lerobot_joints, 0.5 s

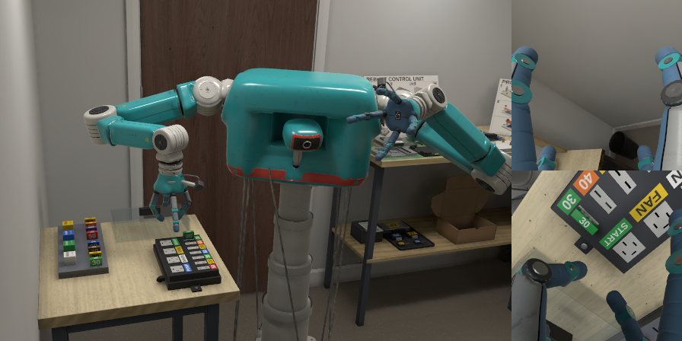R joints 35 70 -39 132 76 -96 126, 327 -312 93, 0 0 -100, 44 -90 0, 30, tips 0 -21 121, 82 0 119, 0 23 122, -82 0 119. L joints 40 58 -7 139 -131 59 -55, 461 188 420, 82 -57 -11, -57 -82 -5, 126, tips 0 73 123, 73 0 123, 0 -73 123, -73 0 123. Torso joints 491. Base. Camera 1643 71 705, -94 -11 -33, -14 99 5
{"right_j1.pos": 35.4, "right_j2.pos": 70.1, "right_j3.pos": -39.0, "right_j4.pos": 131.9, "right_j5.pos": 76.4, "right_j6.pos": -95.7, "right_j7.pos": 126.4, "right_grip.pos": 24, "right_thumb_x.pos": 0.0, "right_thumb_y.pos": -21.1, "right_thumb_z.pos": 121.2, "right_index_x.pos": 82.3, "right_index_y.pos": 0.0, "right_index_z.pos": 118.8, "right_middle_x.pos": 0.0, "right_middle_y.pos": 22.6, "right_middle_z.pos": 122.0, "right_ring_x.pos": -82.1, "right_ring_y.pos": 0.0, "right_ring_z.pos": 118.8, "left_j1.pos": 39.6, "left_j2.pos": 57.6, "left_j3.pos": -6.9, "left_j4.pos": 139.4, "left_j5.pos": -131.2, "left_j6.pos": 59.5, "left_j7.pos": -54.8, "left_grip.pos": 100, "left_thumb_x.pos": 0.0, "left_thumb_y.pos": 72.7, "left_thumb_z.pos": 123.1, "left_index_x.pos": 72.8, "left_index_y.pos": 0.0, "left_index_z.pos": 123.1, "left_middle_x.pos": 0.0, "left_middle_y.pos": -72.8, "left_middle_z.pos": 123.1, "left_ring_x.pos": -72.8, "left_ring_y.pos": 0.0, "left_ring_z.pos": 123.1, "t1.pos": 491.3, "forward.pos": 0.0, "left.pos": 0.0, "turn_left.pos": 0.0}

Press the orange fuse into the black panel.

{"right_j1.pos": 18.1, "right_j2.pos": 91.9, "right_j3.pos": -28.8, "right_j4.pos": 126.2, "right_j5.pos": 84.7, "right_j6.pos": -78.9, "right_j7.pos": 104.8, "right_grip.pos": 29, "right_thumb_x.pos": 0.0, "right_thumb_y.pos": -25.5, "right_thumb_z.pos": 123.1, "right_index_x.pos": 95.7, "right_index_y.pos": 0.0, "right_index_z.pos": 109.2, "right_middle_x.pos": 0.0, "right_middle_y.pos": 25.2, "right_middle_z.pos": 122.9, "right_ring_x.pos": -95.6, "right_ring_y.pos": 0.0, "right_ring_z.pos": 109.2, "left_j1.pos": 39.6, "left_j2.pos": 57.6, "left_j3.pos": -6.9, "left_j4.pos": 139.4, "left_j5.pos": -131.3, "left_j6.pos": 59.5, "left_j7.pos": -54.8, "left_grip.pos": 100, "left_thumb_x.pos": 0.0, "left_thumb_y.pos": 72.7, "left_thumb_z.pos": 123.1, "left_index_x.pos": 72.8, "left_index_y.pos": 0.0, "left_index_z.pos": 123.1, "left_middle_x.pos": 0.0, "left_middle_y.pos": -72.8, "left_middle_z.pos": 123.1, "left_ring_x.pos": -72.8, "left_ring_y.pos": 0.0, "left_ring_z.pos": 123.1, "t1.pos": 491.3, "forward.pos": 0.0, "left.pos": 0.0, "turn_left.pos": 0.0}
